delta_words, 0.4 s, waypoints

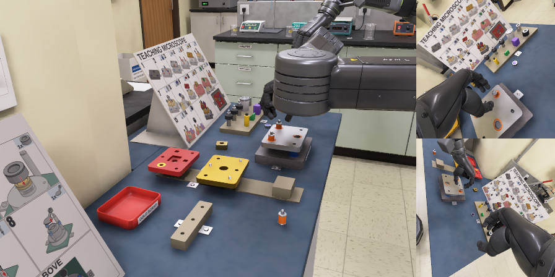R 323 236 1174, 0 100 -1, -92 0 -38, 35, tips 15 22 124, 21 72 125, 4 73 125, -13 73 122, -27 75 109. L 187 341 939, 1 100 2, 80 1 -60, 29, tips 15 -24 124, 24 -69 125, 6 -69 125, -10 -41 64, -21 -39 58. Base. Camera 439, -1 40 92, 100 2 0

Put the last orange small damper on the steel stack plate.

R near 1 close 1t500500500i500499500m500500500r500500500l500500500 L left 32 up 5 near 152 tipnear 1 open 1t500500500i500499500m500500500r499501502l500500500 B500500500
